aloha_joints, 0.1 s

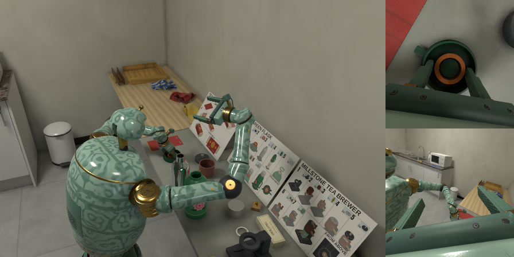R joints 115 37 -56 78 -47 87 -95, 509 -82 1267, -28 96 -7, 88 29 39, 110. L joints 84 58 -76 119 -154 94 36, 561 266 784, 42 2 -91, 5 -100 0, 66. Torso joints 171. Base. Camera -289 -1048 1908, 52 68 -51, 80 -60 1
[1.460, 1.019, -1.333, 2.068, -2.689, 1.640, 0.622, 0.60, 2.007, 0.649, -0.978, 1.366, -0.820, 1.513, -1.652, 1.00, 0.171, 0.000, 0.000, 0.000]

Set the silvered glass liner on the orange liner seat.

[1.474, 1.018, -1.329, 2.074, -2.683, 1.657, 0.616, 0.60, 2.007, 0.650, -0.978, 1.367, -0.820, 1.513, -1.652, 1.00, 0.171, 0.000, 0.000, 0.000]
